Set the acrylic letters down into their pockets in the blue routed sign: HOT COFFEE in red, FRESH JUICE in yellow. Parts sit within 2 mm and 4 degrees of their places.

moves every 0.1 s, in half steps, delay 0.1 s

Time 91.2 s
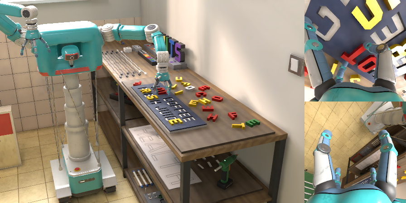C523 R341626728500600501593500536126t500427623i572500623m500572623r428500623e272567748 L518696751500600500407500464055t500534624i599500606m500465624r402500606e502621819

hold
hold
Lt500498499m500502498
Lt500498498m500503497
Lt500498499m500502499
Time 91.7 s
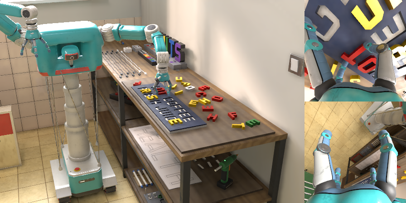C523 R341626728500600501593500536126t500427623i572500623m500572623r428500623e272567748 L518696751500600500407500464056t500535624i599500606m500465624r402500606e502621818

Lt500499500m500501501
Lt500501501m500500502
Lt500502501m500498501
L500494502t500504500m500497500
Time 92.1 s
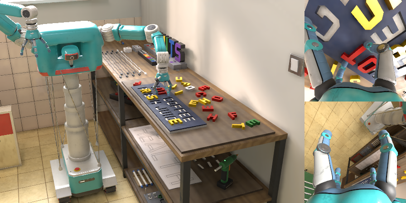C523 R341626728500600501593500536126t500427623i572500623m500572623r428500623e272567748 L518696751500600500407500464059t500536624i599500606m500464624r402500606e502621818

L500490502t500506499i499500501m500493499
L500482502t500504499m500495499r501500501
L501472502i498500502m500497499r502500502
L508470510500486500500m500500499
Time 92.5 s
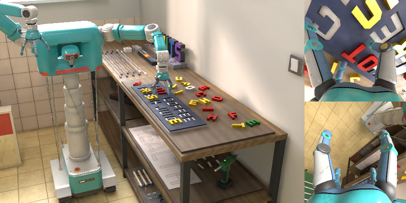C523 R342626728500600501593500536126t500427623i572500623m500572623r428500623e272567748 L518694751500600500407500463069t500541623i598500607m500458624r402500607e503621819

L520472526500464500500m500501500
L536480544500440500500
L548490562500420502500e511480544
L554496572500406502500e511482552
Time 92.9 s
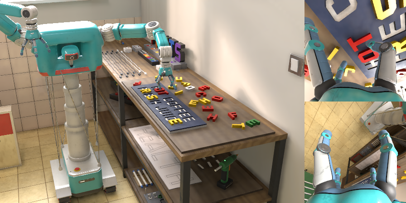C523 R341626728500600501593500536126t500427623i572500623m500572623r428500623e272567748 L524689758500600500424500435069t500541623i597500608m500459623r404500608e504618824

L556496572500400500500
L558498573500398500500
L560500573500400500500
L558496571500400500500
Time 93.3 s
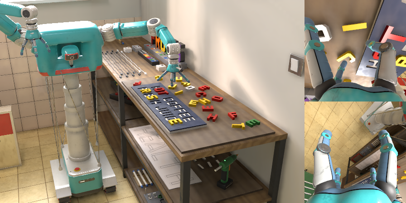C523 R342626728500600501593500536126t500427623i572500623m500572623r428500623e272567748 L536689774500600500489500401068t500541623i597500608m500459623r404500608e506615835

L558496573500400500500
L558498573500402500500
L554500570500404502500
L549506558500416500500
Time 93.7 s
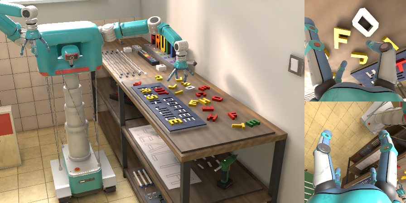C523 R341626728500600501593500536126t500427623i572500623m500572623r428500623e272567748 L549689789500600500559500419068t500541623i597500608m500459623r404500608e507614844

L539514547500434500500
L525516531500456500500
L512512518500476500500
L504506507
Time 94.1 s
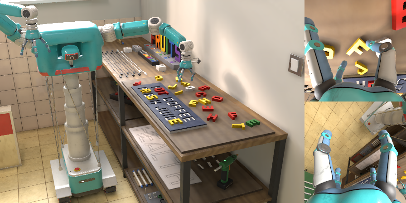C523 R342626728500600501593500536126t500427623i572500623m500572623r428500623e272567748 L556692798500600500588500453068t500541623i597500608m500459623r404500608e507615847

L501502502500498500500
hold
hold
hold
hold
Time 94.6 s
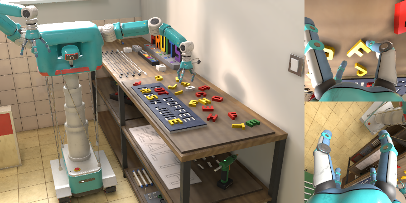C523 R341626728500600501593500536126t500427623i572500623m500572623r428500623e272567748 L556693799500600500589500455068t500541623i597500608m500459623r404500608e507616846

hold
L498502501
L496508501500502500500
L498518501
L498524500
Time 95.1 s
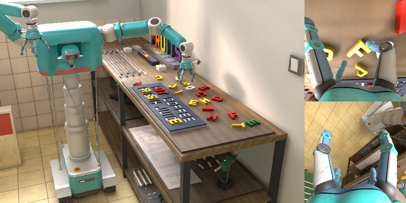C523 R341626728500600501593500536126t500427623i572500623m500572623r428500623e272567748 L556694799500600500589500454068t500541623i597500608m500459623r404500608e507616846

L500520500e501506490
L500512502e500500492
L498504501
hold
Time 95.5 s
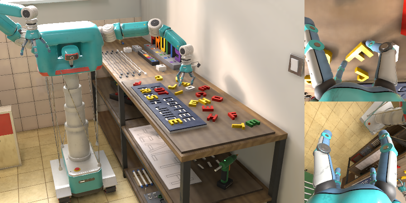C523 R341626728500600501593500536126t500427623i572500623m500572623r428500623e272567748 L556699798500600500589500454068t500541623i597500608m500459623r404500608e507617845

L500498502
hold
Lt500492500i502500498m500508500r498500498
hold
hold
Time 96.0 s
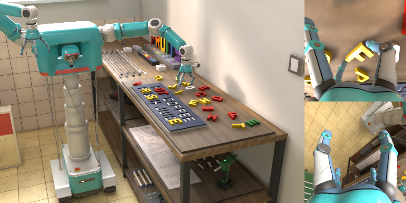C523 R341626728500600501593500536126t500427623i572500623m500572623r428500623e272567748 L556699798500600500589500454066t500540623i597500608m500460623r403500608e507618845

Lt500497500
Lt500496500m500506499
Lt500494499m500508498
Lt500493499m500510498
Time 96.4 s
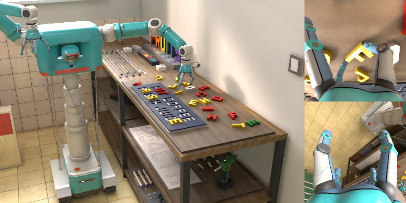C523 R341626728500600501593500536126t500427623i572500623m500572623r428500623e272567748 L556699798500600500589500454057t500535624i598500606m500464624r402500606e507618845

Lt500492498m500512497
Lt500491498m500514496
Lt500490497m500515496
hold
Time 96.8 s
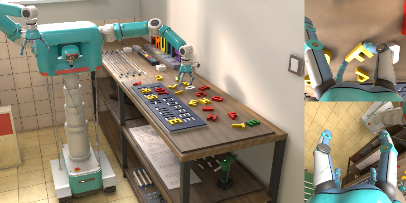C523 R341626728500600501593500536126t500427623i572500623m500572623r428500623e272567748 L556699798500600500589500454055t500534624i598500606m500465623r402500606e507618845

hold
L500490502
L500482502
L498468500
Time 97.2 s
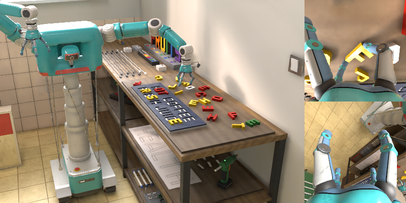C523 R342626728500600501593500536126t500427623i572500623m500572623r428500623e272567748 L556699799500600500589500454055t500534623i598500606m500465623r402500606e507617845

L492458498500498500500
L469458492500490500500
L438466484500480500500
L408478474500470500500
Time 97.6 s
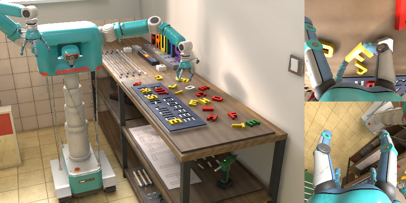C523 R342626728500600501593500536126t500427623i572500623m500572623r428500623e272567748 L553691797500600500590500457055t500534623i599500606m500465623r402500606e507613848

L385490466500462500500
L376496462500458500500
L374498461500458500500
L372498461500458502500
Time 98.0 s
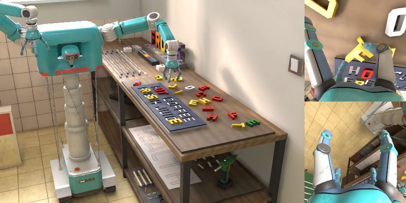C523 R341626728500600501593500536126t500427623i572500623m500572623r428500623e272567748 L530689790501600500598499481055t500534623i599500606m500465623r402500606e505609853

L373498463500458502500
L377498464500458502500e501496465
L385502466500460500500e500496452
L406508472500468500500
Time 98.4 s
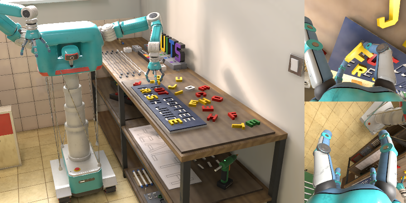C523 R342626728500600501593500536126t500427623i572500623m500572623r428500623e272567748 L503689781501600500599499512055t500534623i599500606m500465623r402500606e505608848

L431514480500476502500
L460512488500484502500
L481508495
L492502500500498500500
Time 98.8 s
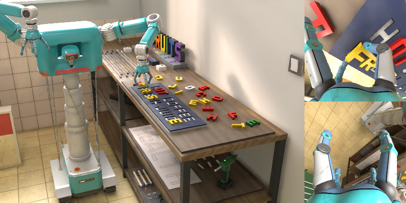C523 R342626728500600501593500536126t500427623i572500623m500572623r428500623e272567748 L487692776501600500595499531055t500534623i599500606m500465623r402500606e505609840

hold
hold
hold
hold
L502500500498500500500
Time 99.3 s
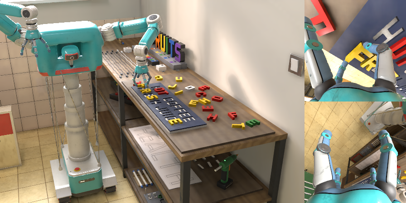C523 R342626728500600501593500536126t500427623i572500623m500572623r428500623e272567748 L486692776501600500595499531055t500534623i599500606m500465623r402500606e505609839

L502502499
L500504498498498500500
L498504500
L500504502498500500500
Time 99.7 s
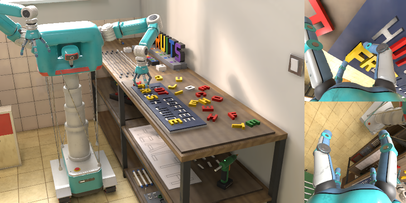C523 R342626728500600501593500536126t500427623i572500623m500572623r428500623e272567748 L486693775501600499595499532055t500534623i599500606m500465623r402500606e506609839

L500504502
L500506500
L500506500
L500504502
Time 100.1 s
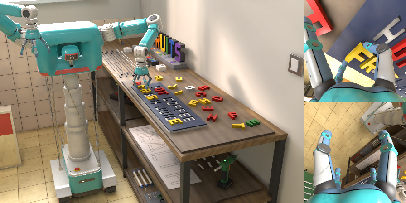C523 R341626728500600501593500536126t500427623i572500623m500572623r428500623e272567748 L486695775501600499595499532055t500534623i599500606m500465623r402500606e506610839

L500504502
hold
hold
Lt500499500m500502500
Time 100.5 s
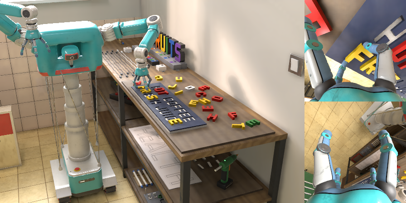C523 R341626728500600501593500536126t500427623i572500623m500572623r428500623e272567748 L486696775501600498595499532055t500534623i599500606m500465623r402500606e506611838

Lm500501500
Lt500501500m500499500
L500496502t500501500m500498500
L500494502t500503500m500497500
L500488500t500504500m500496500
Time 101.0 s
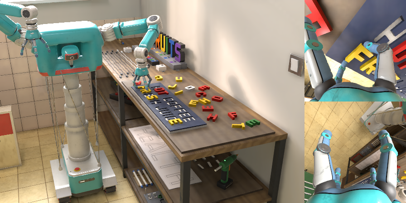C523 R342626728500600501593500536126t500427623i572500623m500572623r428500623e272567748 L486696776501600499595499532059t500536624i599500606m500463623r402500606e506611838

L500480502t500505500i499500501m500496500r501500501
L499474504500506498500
L498474510500524498500i498500502m500499500r502500502
L495478519500542500500
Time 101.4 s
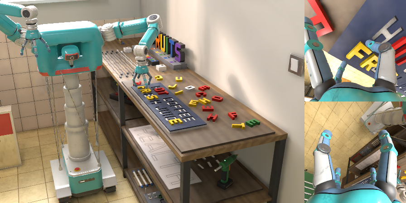C523 R342626728500600501593500536126t500427623i572500623m500572623r428500623e272567748 L486692776502600499596499528068t500541624i598500607m500459623r402500607e506609840

L493486529500562500500
L491494537502580500500
L490498539502590500500e498490531
L490498539500592500500
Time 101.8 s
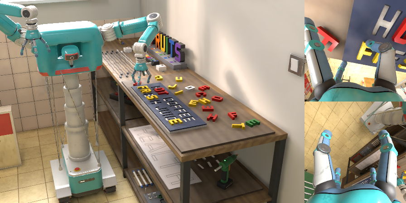C523 R341626728500600501593500536126t500427623i572500623m500572623r428500623e272567748 L485690782501600499597499478068t500541624i597500608m500459623r404500608e506608845

L490498539500590498500
L492498539500590498500
L492498539502590500500
L490498539502590500500
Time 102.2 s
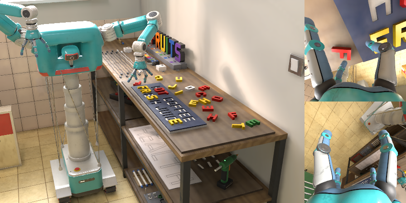C523 R342626728500600501593500536126t500427623i572500623m500572623r428500623e272567748 L483690791500600499561499421068t500541624i597500608m500459623r404500608e505606853

L490500539500588498500
L491502535500582498500
L493510529500568500500
L495516521500550500500
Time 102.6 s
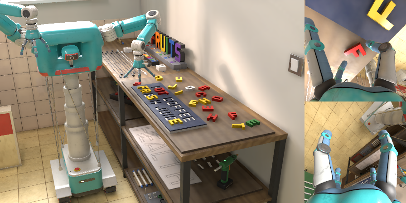C523 R341626728500600501593500536126t500427623i572500623m500572623r428500623e272567748 L480691798500600500503500400068t500541624i597500608m500459623r404500608e504606859

L497516514500530500500
L499510506500516500500
L499504504
hold
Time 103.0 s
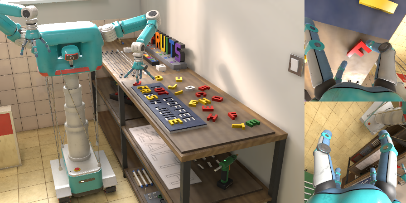C523 R341626728500600501593500536126t500427623i572500623m500572623r428500623e272567748 L480694801500600500482500402068t500541624i597500608m500459623r404500608e504606861

hold
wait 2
L500502498
L500506498
L500514500
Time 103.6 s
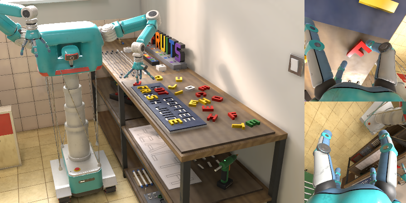C523 R341626728500600501593500536126t500427623i572500623m500572623r428500623e272567748 L480694801500600500482500402068t500541624i597500608m500459623r404500608e504607860

L500520500500498498500
L500516500e504502485
L500510502500500500500
hold
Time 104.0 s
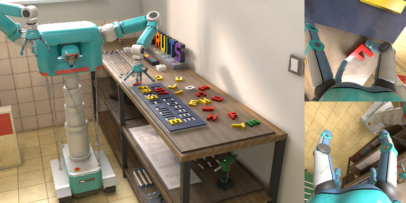C523 R342626728500600501593500536126t500427623i572500623m500572623r428500623e272566748 L480698800501600500483500401068t500541624i597500608m500459623r404500608e505608858

hold
hold
Lt500492500i502500498m500507500r498500498
hold
hold
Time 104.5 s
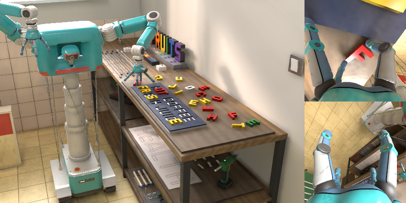C523 R341626728500600501593500536126t500427623i572500623m500572623r428500623e272566748 L480699801500600500483500401066t500540624i597500608m500460623r403500608e505608858

Lt500497499m500504499
Lt500496498m500506499
Lt500495498m500509499
Lt500493498m500511499
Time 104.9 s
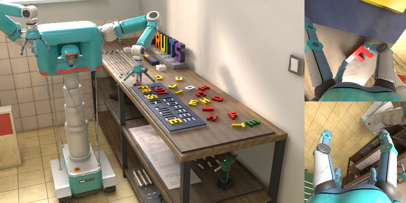C523 R341626728500600501593500536126t500427623i572500623m500572623r428500623e272566748 L480699801500600500483500401057t500535623i598500606m500464623r402500607e505608858

Lt500492498m500513498
Lt500491498m500514497
Lt500490498m500515495
hold
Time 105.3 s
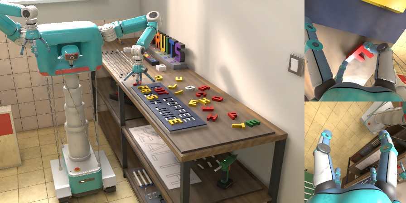C523 R341626728500600501593500536126t500427623i572500623m500572623r428500623e272566748 L480699801500600500483500401055t500534623i598500606m500465624r402500606e505608858

hold
L500490500
L500478500
L498462501
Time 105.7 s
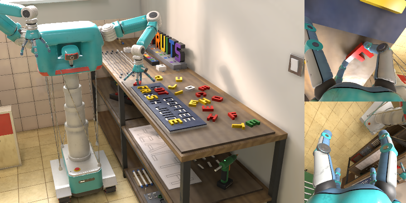C523 R342626728500600501593500536126t500427623i572500623m500572623r428500623e272566748 L480698800500600500483500401055t500535623i598500606m500466623r402500606e505608858

L498452501
L500460502
L500472502
L500486502
